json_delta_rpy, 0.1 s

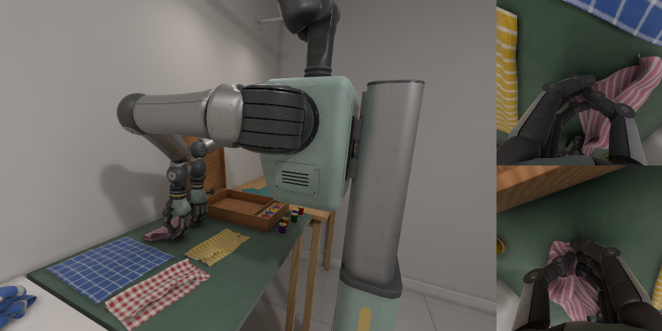R 558 -168 17, 0 0 -100, -98 18 0, 0, tips 0 -15 143, 23 -4 143, 0 1 145, -23 -7 143. L 522 -19 17, -1 0 -100, 98 22 -1, 0, tips 0 13 141, 23 13 138, 0 -3 146, -23 13 139. Base. Camera -90 622 437, 45 -88 -16, -88 -47 5

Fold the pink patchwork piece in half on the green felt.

{"left": {"index": {"index_x": 0.0, "index_y": 0.9, "index_z": 1.1}, "ring": {"ring_x": 0.0, "ring_y": 0.9, "ring_z": 0.1}}}
